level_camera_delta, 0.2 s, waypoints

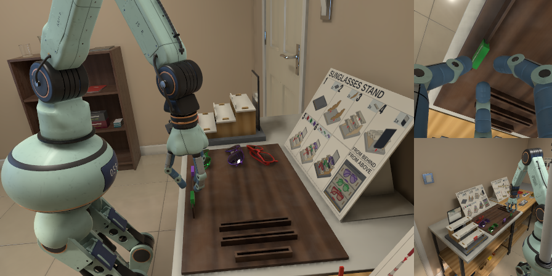R -69 381 619, 0 100 0, 100 0 3, 28, tips 0 -22 147, 19 11 146, -19 11 147. Base. Camera 473, -3 40 92, 100 9 0

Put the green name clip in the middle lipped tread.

R500517500499500500499t500500500i500500500m500500500 B500500500
